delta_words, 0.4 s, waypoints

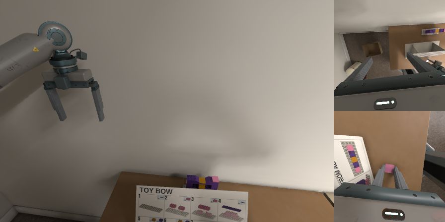R 173 796 127, 0 100 0, -35 0 -94, 31. L -303 290 458, 0 100 0, 100 0 -2, 128. Base. Camera 1568, 0 50 86, 100 0 0

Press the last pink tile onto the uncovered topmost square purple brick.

R left 1 up 28 away 4 tipaway 0 close 10 L right 0 B500500500
